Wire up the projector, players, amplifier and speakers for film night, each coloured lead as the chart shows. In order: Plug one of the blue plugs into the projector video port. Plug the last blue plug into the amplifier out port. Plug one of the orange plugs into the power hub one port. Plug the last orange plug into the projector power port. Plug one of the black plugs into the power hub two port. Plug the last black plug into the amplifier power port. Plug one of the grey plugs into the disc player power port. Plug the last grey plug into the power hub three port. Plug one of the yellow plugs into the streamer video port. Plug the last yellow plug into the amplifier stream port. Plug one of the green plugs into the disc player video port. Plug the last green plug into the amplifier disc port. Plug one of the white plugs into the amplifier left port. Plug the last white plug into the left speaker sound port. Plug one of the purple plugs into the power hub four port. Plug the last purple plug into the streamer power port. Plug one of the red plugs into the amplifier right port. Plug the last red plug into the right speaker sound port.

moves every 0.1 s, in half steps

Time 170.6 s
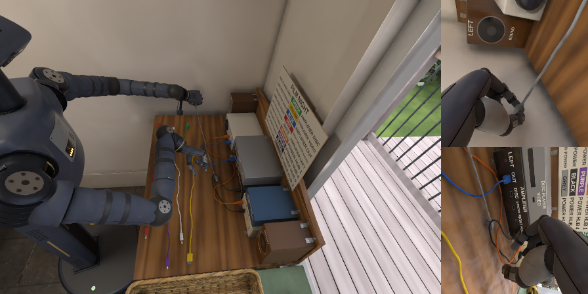C547 R497693386527578443591498540014t515526624i515568625m506543574r490540566l479539560e468662324 L481695509493578563401502486001t515465624i516442626m507455563r490457556l478458551e381656480

L472510494500486500500
L458514495500482500500
L448518493500482500500
L445520492500484500500
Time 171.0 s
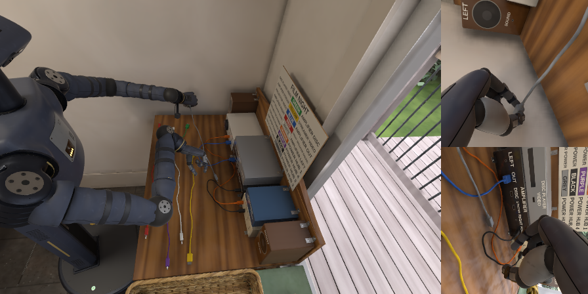C547 R497693386527578443591498540014t515526624i515568625m506543574r490540566l479539560e468662324 L472698507486578561403503474001t515465624i516442626m507455563r490457556l478458551e377658480

L445520492500486500500
L445520492500486500500
L446520490500486500500
L446520490500486500500e469496506
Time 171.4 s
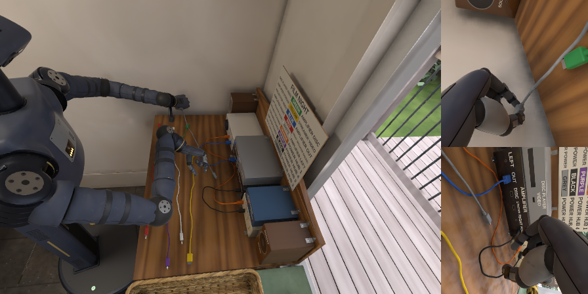C547 R497693386527578443591498540014t515526624i515568625m506543574r490540566l479539560e468662324 L460702505480578559407503464001t515465624i516442626m507455563r490457556l478458551e369659481

L447520491500486503500
L447518494500484503500
L451518493500482500500t500487496
L459514494500482500500
